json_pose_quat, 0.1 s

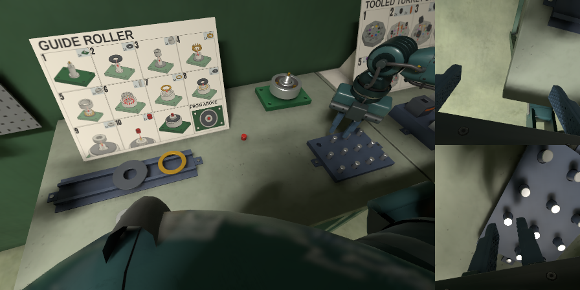R 359 -450 59, 0 -1 -100, -75 -66 0, 24. L 299 353 145, 0 0 -100, 0 -100 0, 110. Base. Head -17 52. Camera 101 -22 467, 59 -18 -78, -29 -96 0
{"right": {"position": [0.359, -0.450, 0.059], "rotation": [0.002, 0.911, -0.412, 0.003], "gripper": 0.024}, "left": {"position": [0.299, 0.353, 0.145], "rotation": [0.001, 1.000, 0.000, 0.000], "gripper": 0.110}, "base": [0.000, 0.000, 0.000], "head": [-0.299, 0.901]}

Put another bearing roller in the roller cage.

{"right": {"position": [0.359, -0.450, 0.050], "rotation": [0.002, 0.911, -0.412, 0.002]}}
